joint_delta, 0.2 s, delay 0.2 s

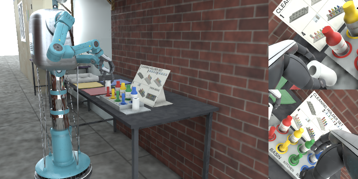R joints -38 39 18 142 32 -66 17, 271 -332 263, 0 0 -100, 100 9 0, 57, tips 15 11 124, 21 83 125, 4 83 125. L joints 22 -2 -59 79 -11 -67 52, 405 -62 130, 0 0 -100, -98 20 0, 41, tips 15 -16 124, 21 -71 125, 4 -72 124. Torso joints 518. Base. Camera -436 -1955 532, 49 84 -22, 87 -50 0

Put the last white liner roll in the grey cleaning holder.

R500500500500500500500501t500500500i500500500m500500500 L516508471478511516531485t501490498i499509498m500503499 B500500500
